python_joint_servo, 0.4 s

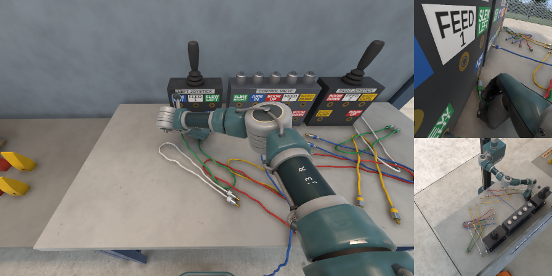R joints 85 -1 -107 64 -124 98 -12, 652 26 -1, 46 2 -89, 1 -100 -1, 0, tips 16 35 107, 19 53 108, 7 43 67, -10 40 59, -21 40 54. Torso joints 660. Base. Head 0 47. Camera 134 -1 520, 68 0 -73, 0 -100 0
arm.servo_j([1.484, -0.016, -1.873, 1.117, -2.156, 1.712, -0.218])
arm.gripper.move(0.000)
arm.move_thumb(0.016, 0.035, 0.107)
arm.move_index(0.019, 0.053, 0.108)
arm.move_middle(0.007, 0.043, 0.067)
arm.move_ring(-0.010, 0.040, 0.059)
arm.move_little(-0.021, 0.040, 0.054)
torso.move(0.660)
base.move(0.000, 0.000, 0.000)
head.move(-0.001, 0.821)

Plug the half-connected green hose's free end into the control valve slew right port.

arm.servo_j([1.475, -0.018, -1.878, 1.110, -2.161, 1.704, -0.218])
arm.move_thumb(0.018, 0.042, 0.103)
arm.move_index(0.021, 0.046, 0.104)
arm.move_middle(0.007, 0.044, 0.063)
arm.move_ring(-0.010, 0.041, 0.057)
arm.move_little(-0.022, 0.042, 0.050)
